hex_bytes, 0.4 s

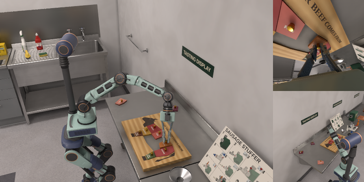R 171 1074 1199, -7 86 -50, 99 -1 -15, 15. Base. Camera 1142, -1 50 86, 100 2 0

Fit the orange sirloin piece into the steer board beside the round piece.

83481D858800800800F16800800800
